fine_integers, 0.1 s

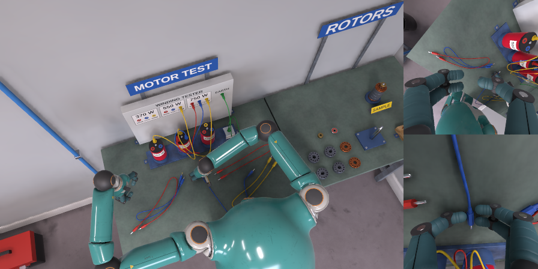R 417 133 0, 19 11 -98, -15 99 8, 13, tips 0 -15 129, 12 15 130, -12 14 131. L 358 433 273, 10 -19 -98, 70 -69 21, 22, tips 0 20 130, 12 -19 131, -12 -19 131. Base. Camera -96 203 1548, 42 -8 -90, -30 -95 -5
41671,13267,48,-2098,29315,1425,1277,0,-1536,12873,1151,1509,12959,-1151,1392,13054,35765,43299,27308,27041,11171,303,2190,0,2011,12959,1151,-1885,13075,-1152,-1895,13065,0,0,0

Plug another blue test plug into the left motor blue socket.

41613,13199,-235,-2107,29321,1409,693,0,-1344,12971,1151,1188,13061,-1152,885,13055,35791,43307,27314,27039,11170,306,2229,0,2071,12942,1151,-1953,13067,-1152,-1942,13080,3,-4,-1
